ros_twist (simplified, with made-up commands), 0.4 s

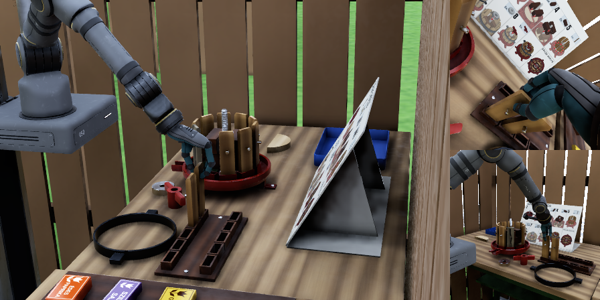R 544 -206 125, 3 -2 -100, 100 0 3, 7, tips 13 30 104, 20 49 105, 5 49 105. Base. Camera 983 -1474 670, -27 90 -35, 96 27 -4

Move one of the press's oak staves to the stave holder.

twist: {linear: {x: -0.002, y: 0.000, z: -0.009}, angular: {x: 0.00, y: 0.00, z: 0.00}}
gripper: {position: 0.000}
thumb: {thumb_x: 0.000, thumb_y: 0.000, thumb_z: 0.000}
index: {index_x: 0.000, index_y: 0.000, index_z: 0.000}
middle: {middle_x: 0.000, middle_y: 0.000, middle_z: 0.000}
cmd_vel: {linear: {x: 0.000, y: 0.000}, angular: {z: 0.000}}
